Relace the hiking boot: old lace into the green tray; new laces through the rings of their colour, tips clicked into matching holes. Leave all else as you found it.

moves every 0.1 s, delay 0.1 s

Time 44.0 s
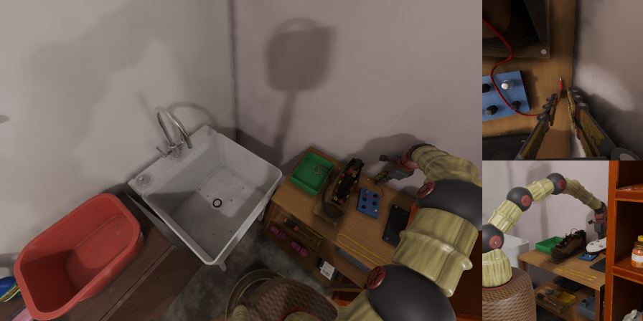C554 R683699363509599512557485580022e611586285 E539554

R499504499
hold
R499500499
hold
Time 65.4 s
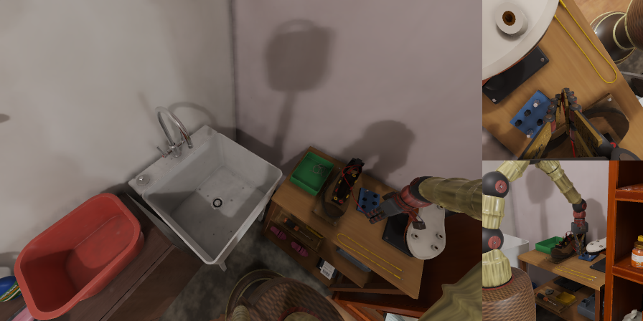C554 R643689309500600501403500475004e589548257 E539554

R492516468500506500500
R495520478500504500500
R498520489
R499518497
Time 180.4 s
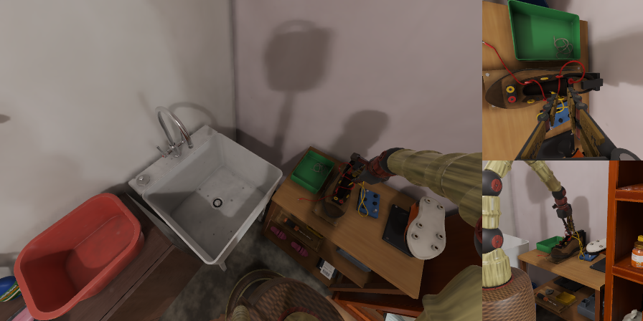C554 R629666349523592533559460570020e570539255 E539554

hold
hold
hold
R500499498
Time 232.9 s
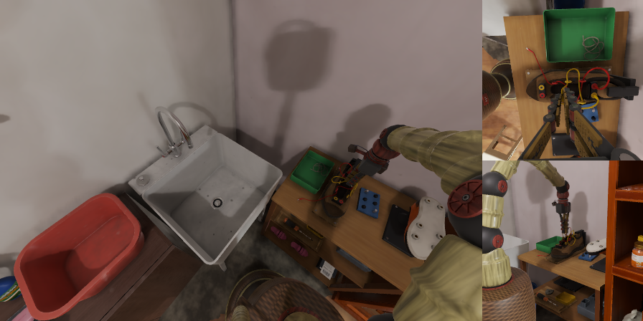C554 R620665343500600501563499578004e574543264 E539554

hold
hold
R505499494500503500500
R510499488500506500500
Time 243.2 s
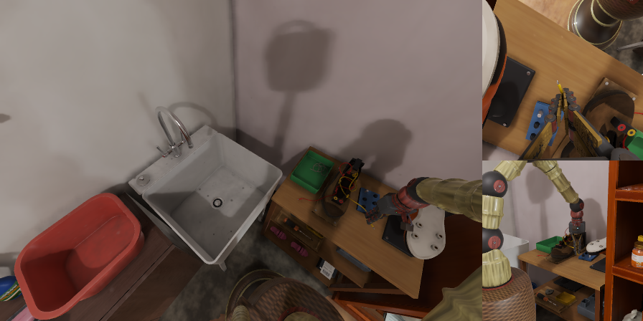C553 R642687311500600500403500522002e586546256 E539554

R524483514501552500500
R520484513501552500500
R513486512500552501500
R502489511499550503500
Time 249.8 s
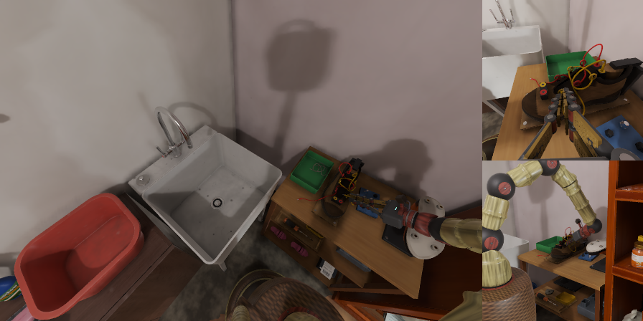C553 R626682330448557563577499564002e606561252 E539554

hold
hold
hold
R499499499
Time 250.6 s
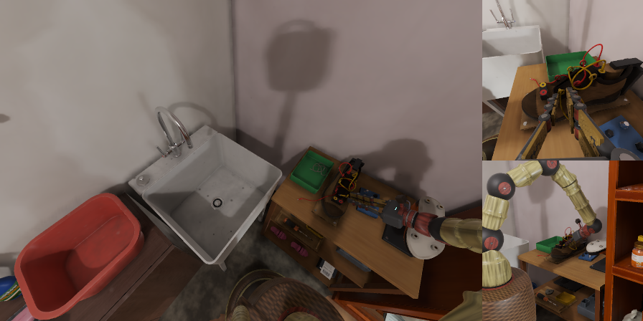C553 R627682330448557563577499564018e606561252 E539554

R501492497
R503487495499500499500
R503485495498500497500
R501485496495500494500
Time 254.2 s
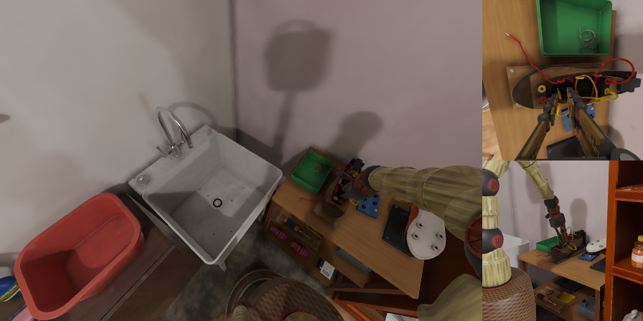C554 R619680336522594526559466573020e568539253 E539554

R502505501
R502504501
R502500501
R502500501
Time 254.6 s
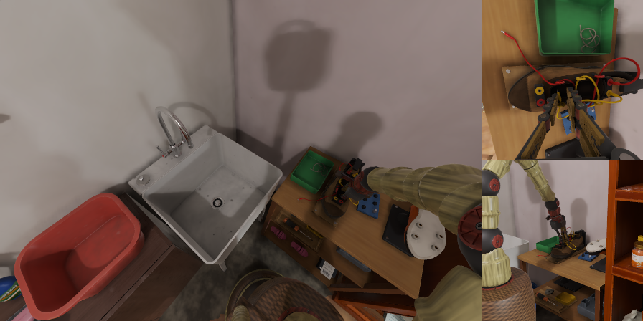C553 R620682337522594526559466573020e569541256 E539554

hold
R502500501
hold
R501500500500500501480
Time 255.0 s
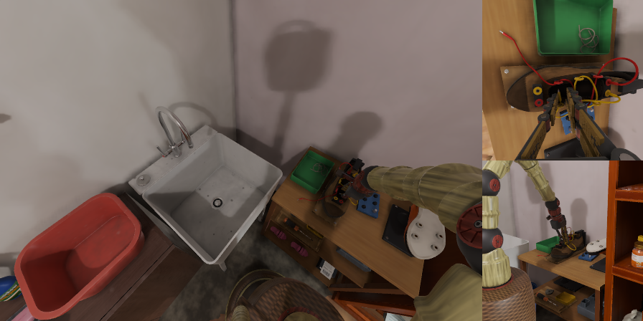C553 R621682338522594526559466573019e570541256 E539554

hold
hold
hold
hold
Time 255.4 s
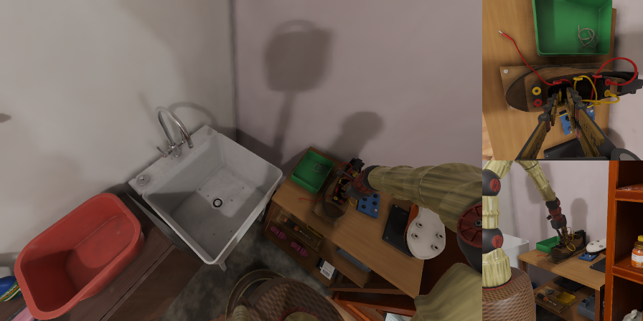C553 R621681338521594526559466573019e570541257 E539554

hold
hold
hold
hold
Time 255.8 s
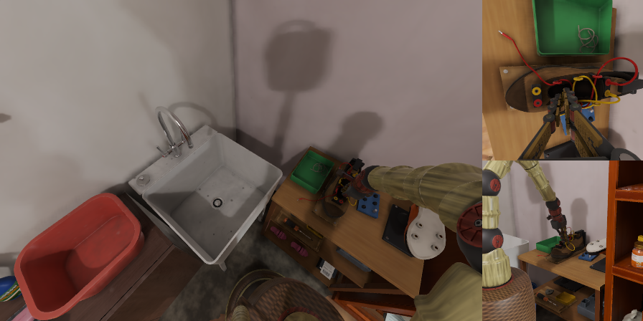C554 R621682338521594526560466573005e570541257 E539554

hold
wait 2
R499499499
R498498499
R496495500
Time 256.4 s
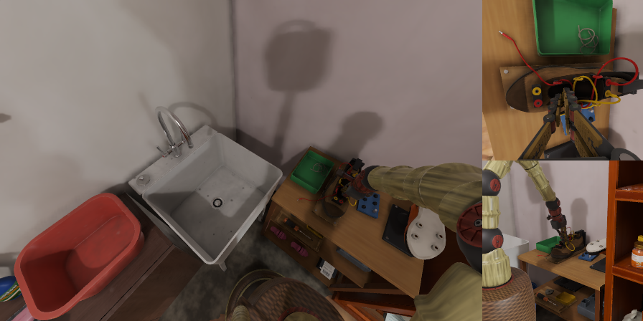C554 R621682338521594526560466573004e570541257 E539554

R494492500
R493488499499499500500
R493485498497500502500
R494483497493500506500
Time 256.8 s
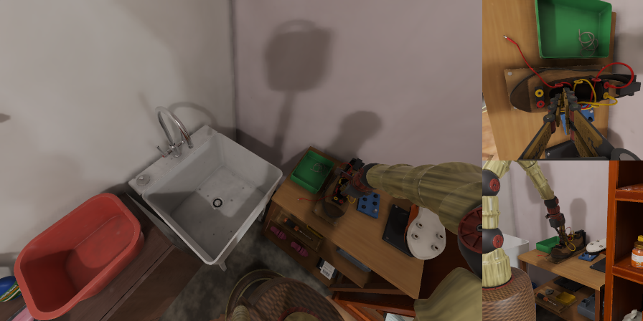C554 R618679338521594525559467574004e568540255 E539554

R493482496489500509500
R493484495486500511500
R493484496485500512500
R495488496488500511500
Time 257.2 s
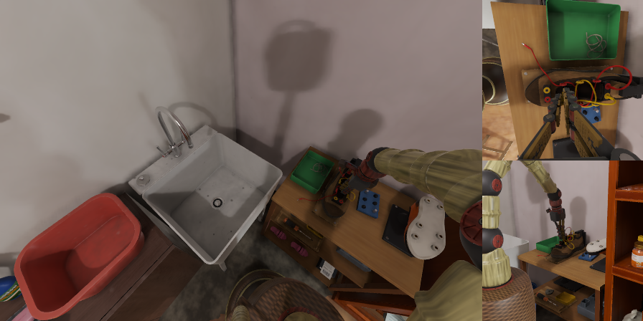C554 R615672337509599510562487577004e569539257 E539554

R497491496492500507500
R499496496496500504500
R499496498
hold
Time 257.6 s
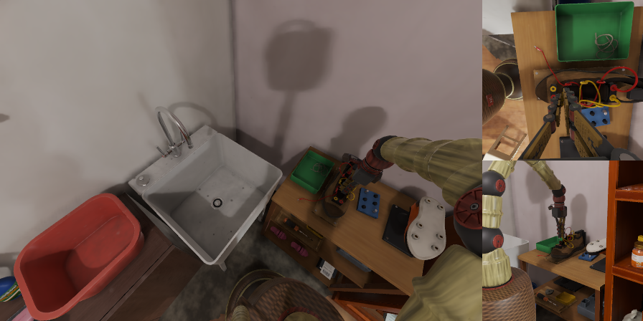C554 R614670336500600500563500578004e571541260 E539554

hold
hold
R504499496500493500500
R507499491500484500500
R513499485500471500500
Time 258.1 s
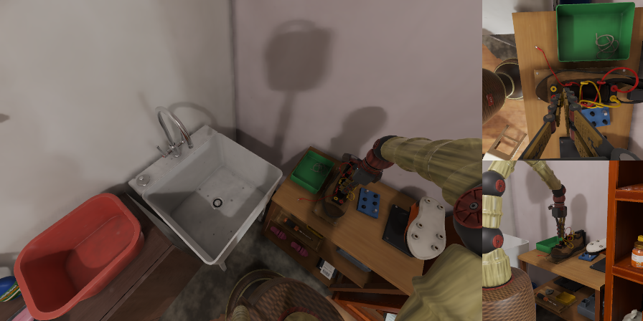C554 R614670336500600499560501580004e572541260 E539554

R517499480500460500500
R520500477500453500500
R520502476500449500500
R518507475500447499500
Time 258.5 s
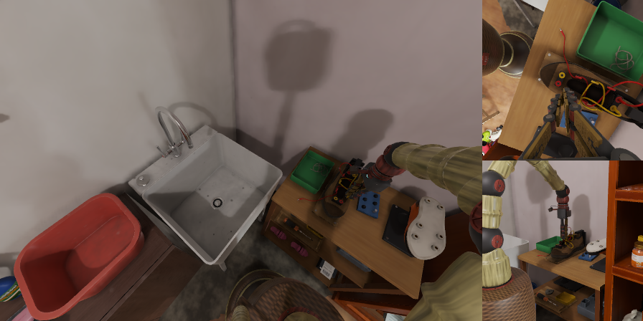C554 R621670329499600500512501599004e574540257 E539554

R515513473500447499500
R511518472500447500500
R510520472500447500500
R510521472500447500500
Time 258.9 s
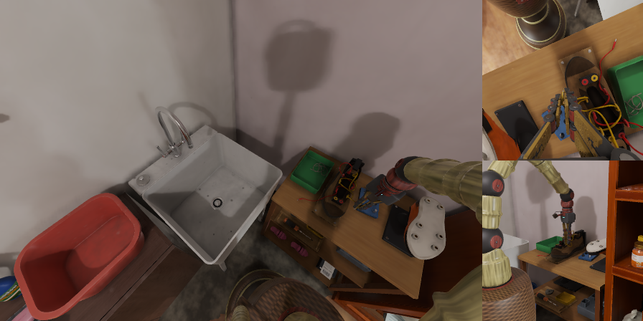C554 R627675318499600500441500581004e577540254 E539554

R510521472500447499500
R510521472500447499500
R509522473500449499500
R508523475500456500500
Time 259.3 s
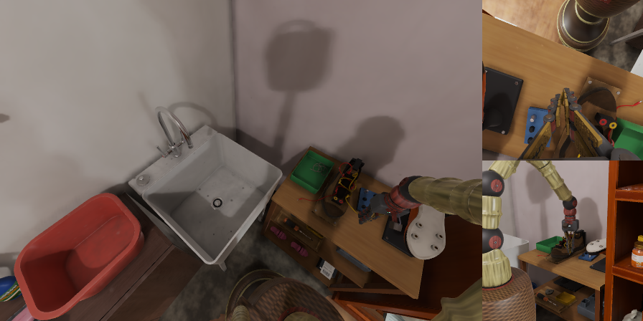C554 R630684309500600500404500527004e580542252 E539554

R507523478499465500500e516508505
R505522484499478499500
R503520490500489499500
R499518496
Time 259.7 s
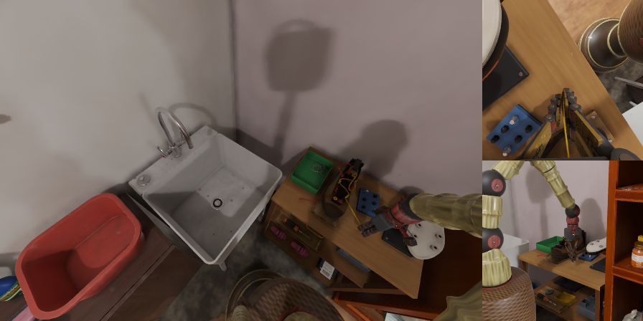C553 R634694300499600499405499470004e586545253 E539554

R499513501
R499508502500500500500
R499504501
R499502500
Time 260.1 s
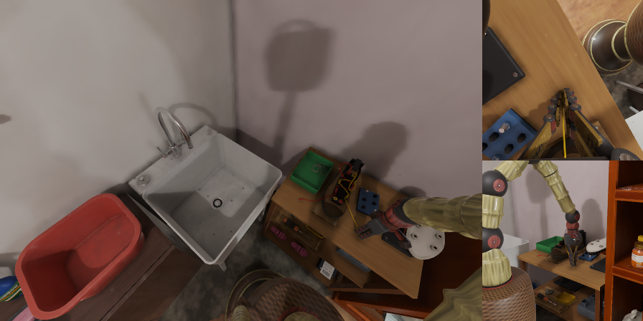C553 R634702299500600499406500465004e589549256 E539554

R499502500
hold
hold
R500499499500500500500
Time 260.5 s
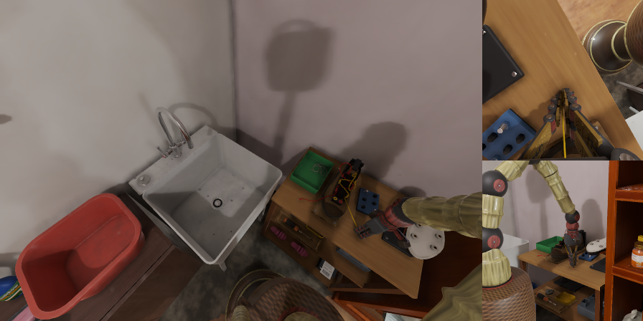C553 R634702299500600499406499465004e589549257 E539554

hold
hold
hold
hold
hold
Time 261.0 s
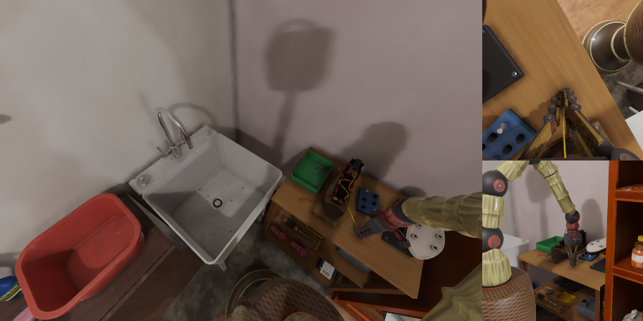C553 R634702299500600499406499465004e589549256 E539554

hold
hold
R500498499500500500516
hold
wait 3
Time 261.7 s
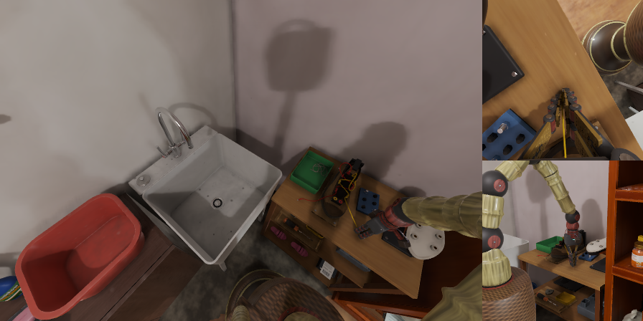C553 R634702299500600499406499465005e589549256 E539554

hold
hold
R499498500
R499496502501500500500
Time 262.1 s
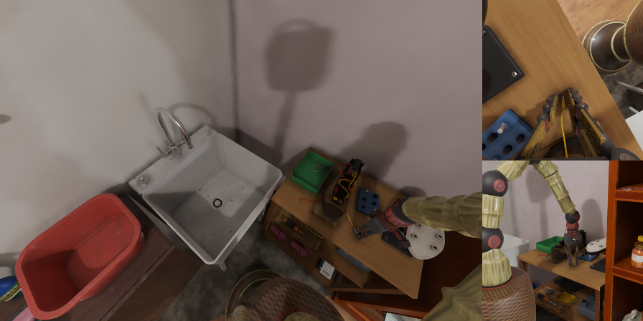C553 R634702299500600499406499465022e589549256 E539554

R498492505
R497487508
R495487512
R494491515
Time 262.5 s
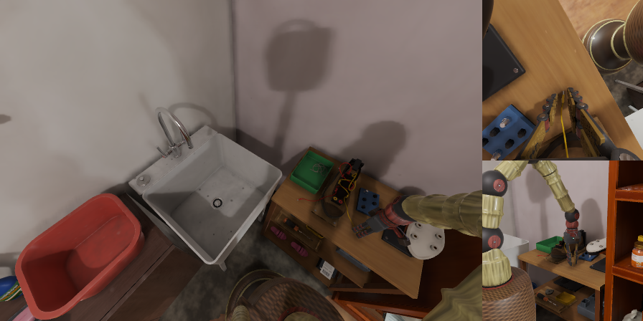C553 R633700301500600499406500465022e587548256 E539554

R494496515
R495499511
R497500505
R498499501
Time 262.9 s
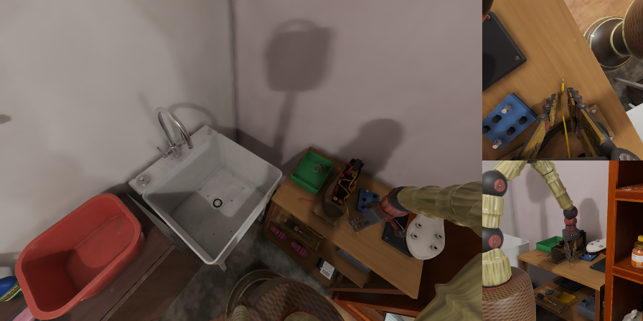C554 R631698307500600499406499465022e586548258 E539554

hold
hold
hold
R501501497500501500500
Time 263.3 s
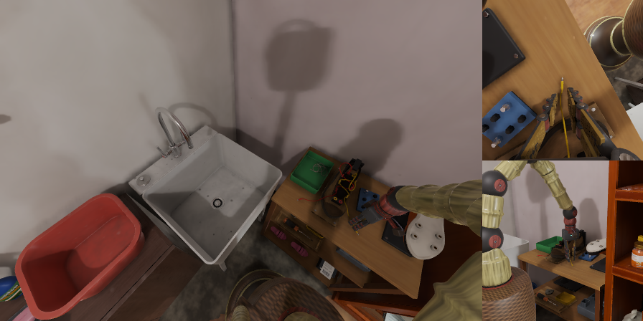C554 R630698308500600499406499465022e585548258 E539554

R502504495500503500500
R503508493500505500500
R503510493500505500500
R502510495
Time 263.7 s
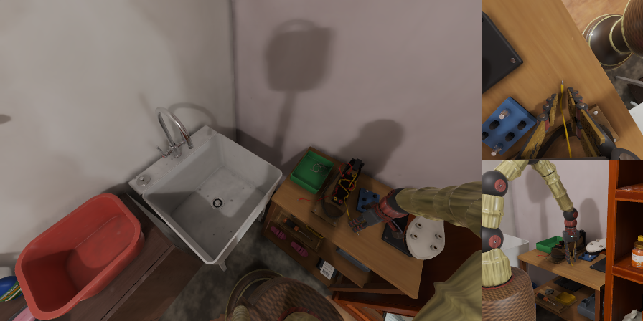C554 R631701306499600499405499470022e587549259 E539554

R501508497501502499500
R500505498
R499502499
R499501499
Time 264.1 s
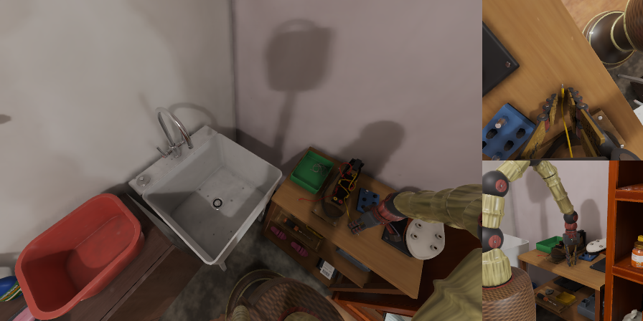C554 R632704305500600500404500472022e588551260 E539554

hold
hold
R500501499500500500478
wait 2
R499501499500500500500
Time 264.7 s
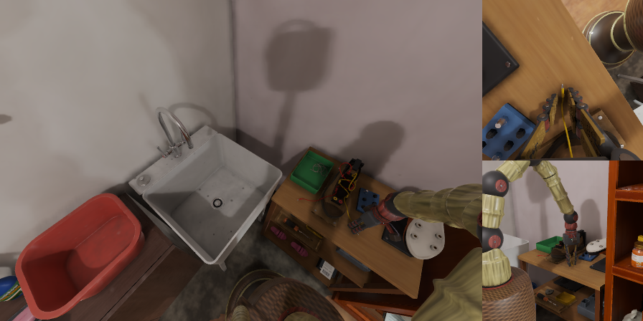C553 R632704305500600500404500472022e589551260 E539554

hold
hold
hold
hold
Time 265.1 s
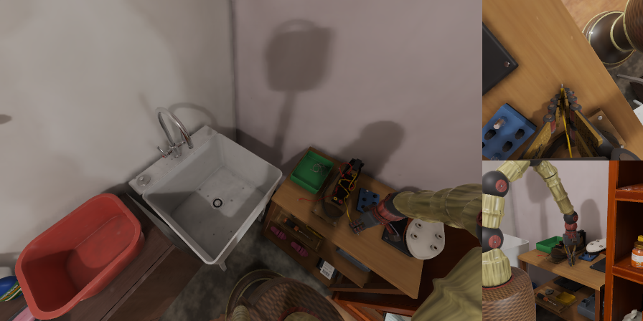C553 R631704305500600500404500472005e589551260 E539554

hold
hold
R500493499
R500486499
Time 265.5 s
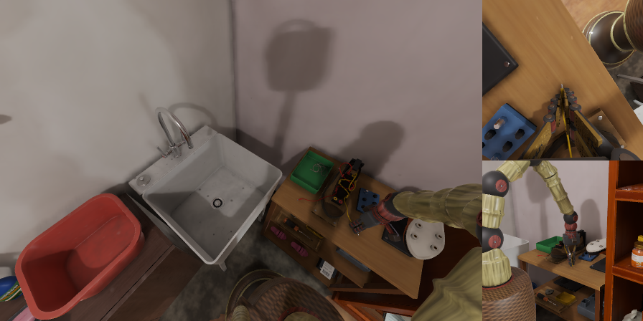C554 R631704305500600500404500472004e589551260 E539554

R500474500501499500500
R498465503502497501500
R495457510506494503500
R491454516509490504500
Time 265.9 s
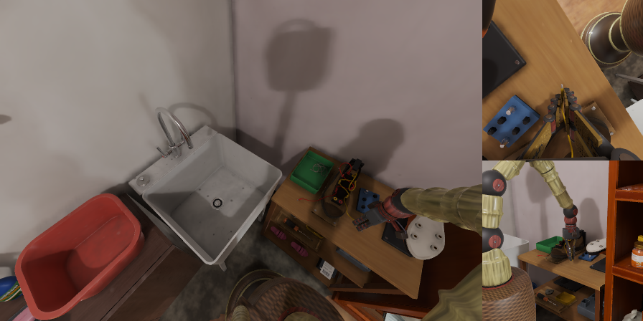C554 R631695306500600501405500470004e584546256 E539554

R488452522512487506500
R486452527515485507500
R482458530517484510500
R478466531518484512500
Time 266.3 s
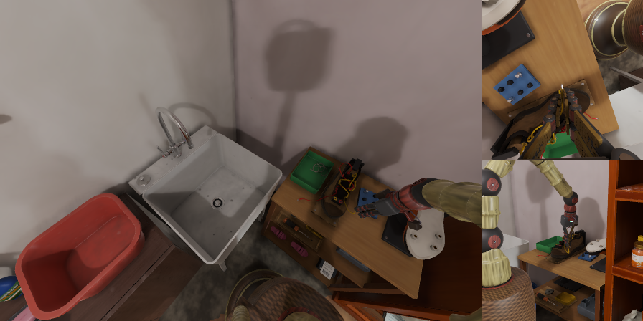C553 R626675316490598519412500452004e578539247 E539554

R471479531519484514500
R466489530521485516500
R466499527520488516500
R472505522518490515500
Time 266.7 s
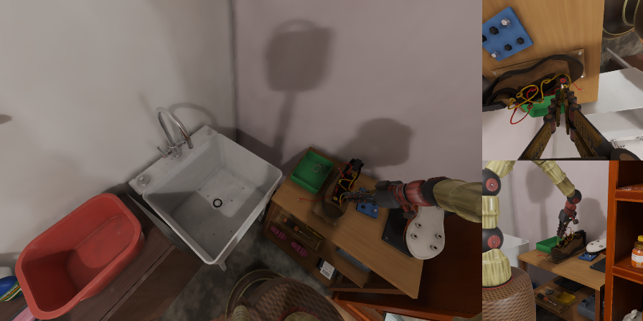C553 R615667328469588536423499436004e579540247 E539554

R482511514514494512500
R491515506510497509500
R497514500506499506500
R499509498503500504500
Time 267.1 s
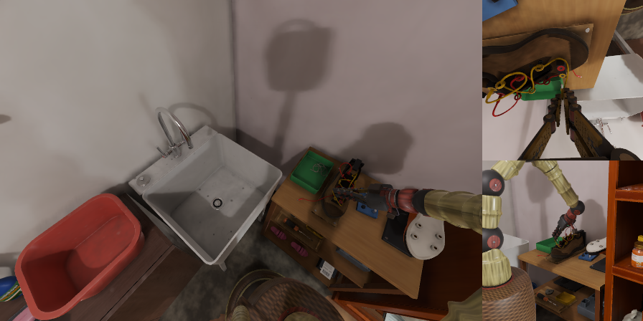C554 R607671334451573548430500429004e586546251 E539554

R500504498
hold
hold
hold
hold
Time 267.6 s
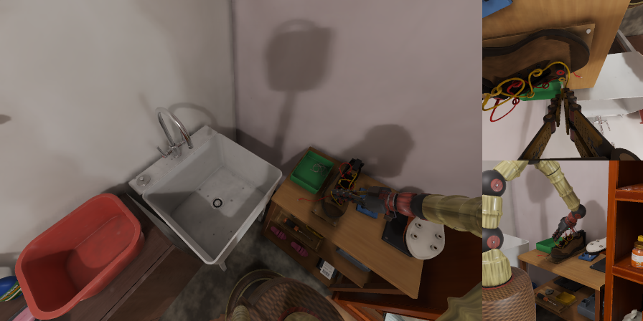C553 R607674334449570550430499429004e589549253 E539554

R499502500
R498505500
R498506500
R498505499
R499503499
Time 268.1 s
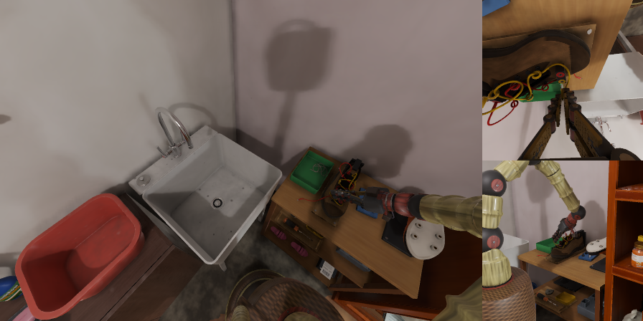C554 R606676335448570550430499429004e590550254 E539554

R500502498
R501501498
R501501498
R503499497
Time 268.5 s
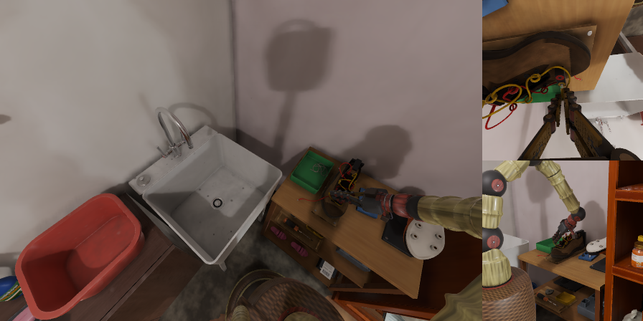C553 R606678335448570550430499429004e590551254 E539554

R504498495
R505497494
R507496493
R507496492
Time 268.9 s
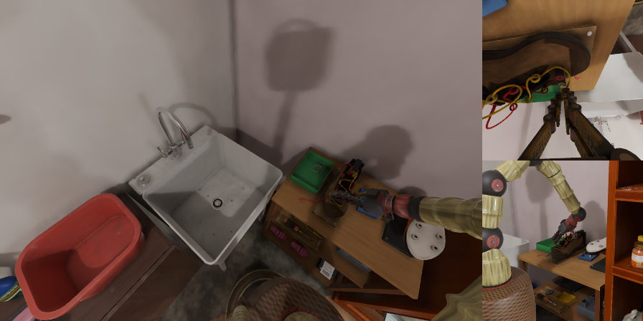C554 R607677334448569550430499429005e591551253 E539554

R507497493
R505498494
R504498495
hold
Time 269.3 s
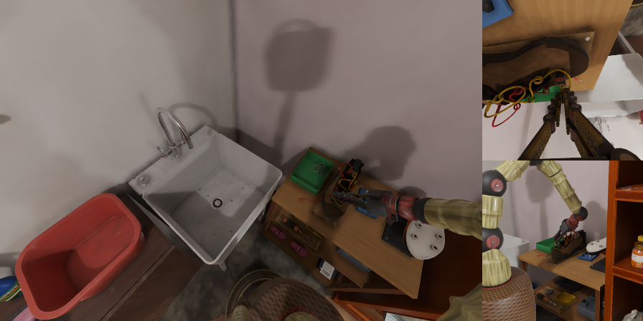C553 R609676332448569550430499429005e591550253 E539554

hold
hold
R501499498
R501500497
R501501497
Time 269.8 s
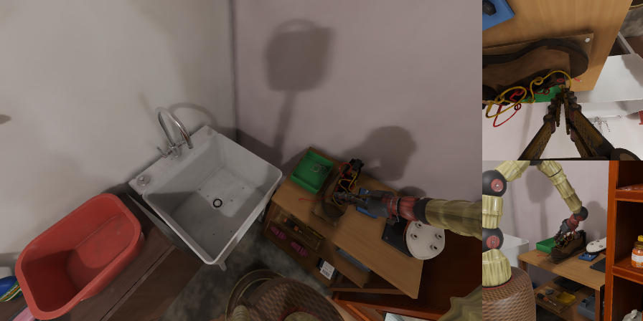C554 R609676332448569550430499429005e592550252 E539554

R500502497
R500503498
R499504498
R499505498
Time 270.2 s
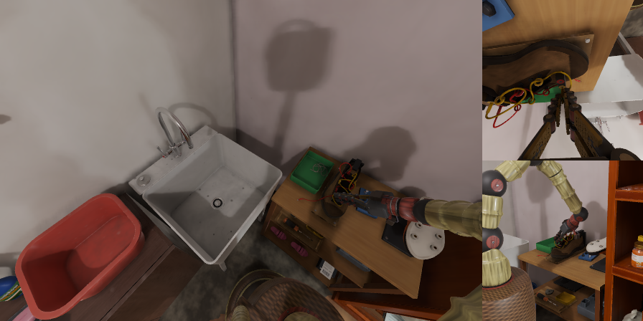C553 R610677332448569550430500429005e592551253 E539554

R499506498
R498507498
R498507498
hold
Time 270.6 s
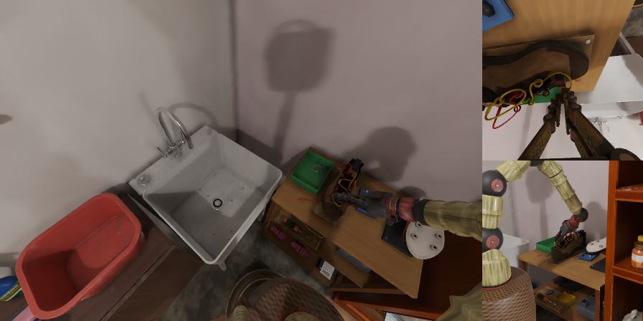C553 R610678332448569551430500429005e593551253 E539554

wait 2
R499502498
R499501499
R499499499
R499498499500500500510
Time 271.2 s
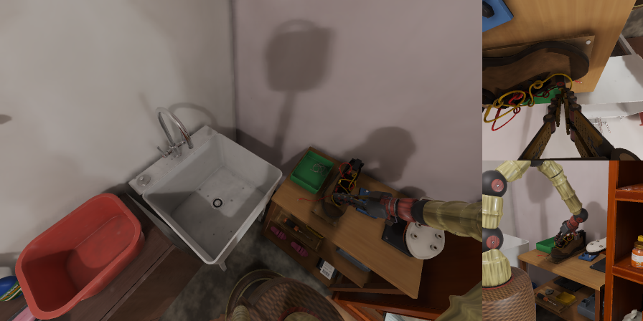C553 R609678332448569550430500429005e592551253 E539554

R499498499500500500508
hold
hold
hold
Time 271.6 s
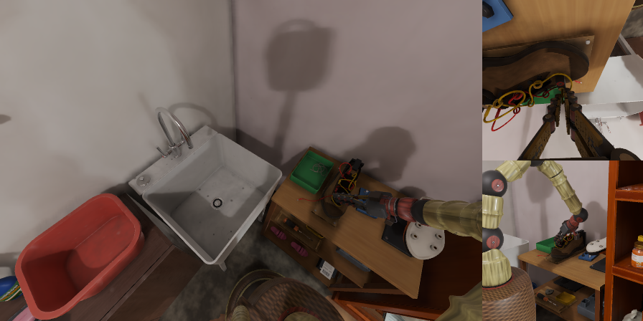C553 R609678331448569550430499429009e592551253 E539554

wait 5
R499498499
hold
hold
hold
R501495498
R503491497
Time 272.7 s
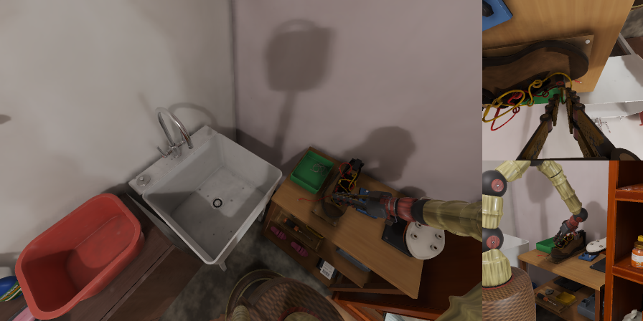C553 R609678331448570550430499429014e592551253 E539554

R505484494
R506478492500500500508
R505471493500500499500
R503467495498502498500
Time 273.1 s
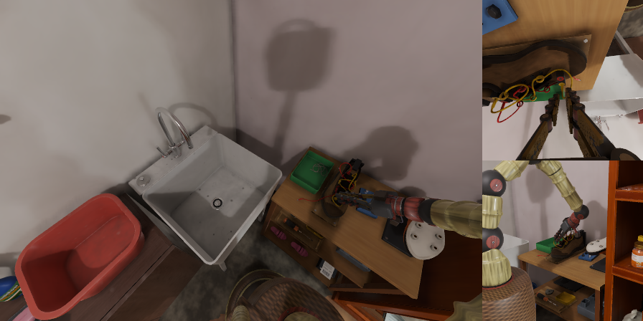C554 R610674330449570550430499429014e590548250 E539554

R495471498494509494500
R487480502489516491500
R480491505485520489500
R478499508482522489500
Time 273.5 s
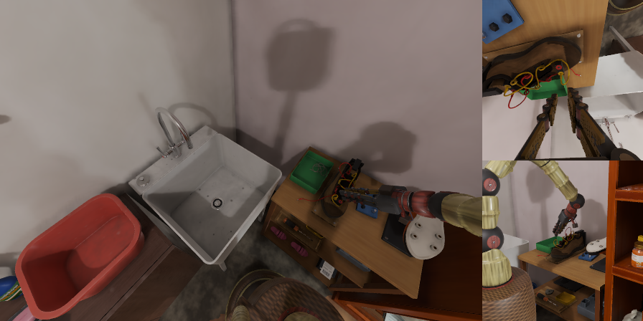C553 R609662329460577550422500438022e577540243 E539554

R479504509481523490500
R482504509482522492500
R483504508484520494500
R484504507484520496500
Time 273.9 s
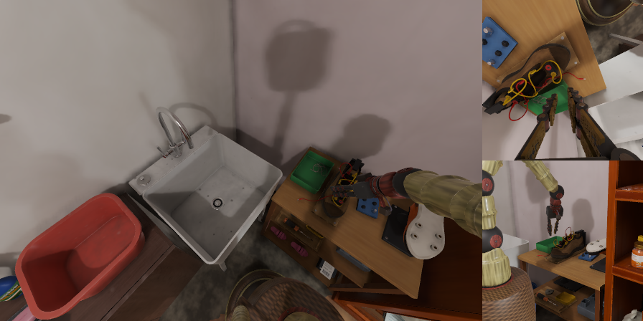C553 R603663333484591538408500462022e565533242 E539554

R484504507483522497500
R483506508482524498500
R482511509483528500500
R480519509486537502500
